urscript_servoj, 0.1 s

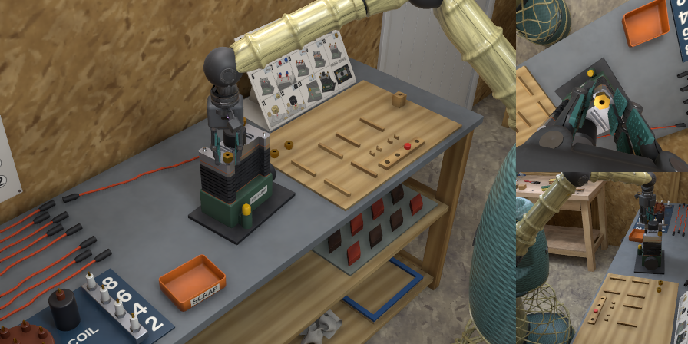R joints 137 0 42 79 -29 -69 105, 782 117 240, 0 0 -100, 87 50 0, 34. Torso joints 503. Camera 92 1217 1197, 38 -69 -62, -88 -48 -1
servoj([2.3947, -0.0045, 0.7348, 1.3796, -0.5079, -1.2043, 1.8343])
rq_move(178)
set_torso([0.503])

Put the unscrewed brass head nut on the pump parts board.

servoj([2.4309, -0.0467, 0.6642, 1.3776, -0.4178, -1.1804, 2.1247])
